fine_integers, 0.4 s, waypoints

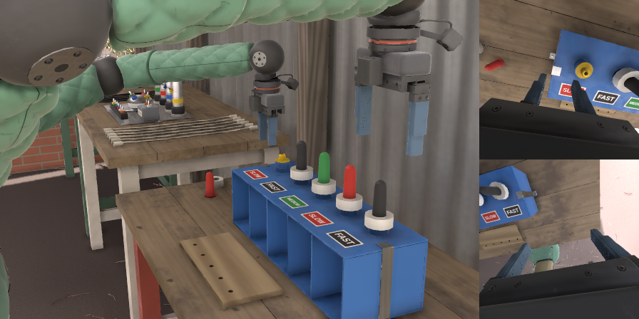R 721 -439 399, 0 0 -100, 0 -100 0, 110. L 831 219 226, 0 0 -100, 0 -100 0, 46. Base. Camera 236 -1101 611, 35 89 -29, 93 -37 -2
72058,-43937,39918,-31391,-9,23,11000,83138,21914,22575,-31407,-32,11,4610,0,0,0

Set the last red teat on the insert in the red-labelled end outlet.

72094,-43888,39916,-31403,-8,34,11000,78465,35041,16251,-31406,-30,63,4610,10,-2,-1
